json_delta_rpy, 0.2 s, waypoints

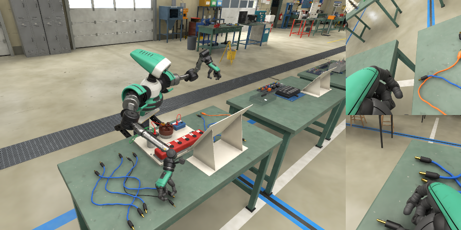R 628 -653 23, 49 -18 -85, -36 -93 -2, 11, tips 18 28 106, 18 65 108, 7 43 74, -10 40 66, -21 39 60. L 466 330 324, -1 -1 -100, -99 -14 1, 16, tips 18 -25 106, 17 -68 108, 6 -44 74, -10 -40 66, -21 -39 60. Base. Camera 979 -1319 917, -41 77 -48, 87 49 4

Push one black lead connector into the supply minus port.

{"right": {"position": {"x": -1.5, "y": 0.8, "z": 2.7}, "rotation": {"roll": 0.1, "pitch": 0.0, "yaw": 0.0}, "grip": 0.11, "thumb": {"thumb_x": -0.1, "thumb_y": 0.4, "thumb_z": 0.1}, "index": {"index_x": 0.0, "index_y": -0.1, "index_z": 0.0}, "middle": {"middle_x": 0.0, "middle_y": 0.2, "middle_z": 0.4}, "ring": {"ring_x": -0.1, "ring_y": 0.1, "ring_z": 0.0}, "little": {"little_x": 0.3, "little_y": -0.1, "little_z": 0.0}}, "left": {"position": {"x": 0.3, "y": 0.2, "z": -0.4}, "grip": 0.17, "thumb": {"thumb_x": -0.1, "thumb_y": -0.3, "thumb_z": 0.0}, "index": {"index_x": 0.0, "index_y": -0.1, "index_z": 0.0}, "middle": {"middle_x": 0.0, "middle_y": 0.1, "middle_z": 0.3}, "ring": {"ring_x": 0.0, "ring_y": 0.0, "ring_z": 0.1}, "little": {"little_x": 0.6, "little_y": -0.1, "little_z": -0.8}}, "base": {"forward": -0.1, "left": 0.0, "turn_left": 0.0}}
